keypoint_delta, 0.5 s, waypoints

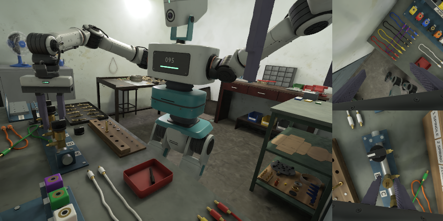R -363 263 537, 0 100 0, -95 0 -30, 37. L 207 20 278, 0 100 0, -100 0 0, 128. Base. Camera 1195, 2 32 95, 100 -8 0

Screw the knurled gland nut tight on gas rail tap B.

R500500500497500518504500482 L500500500 B500500500
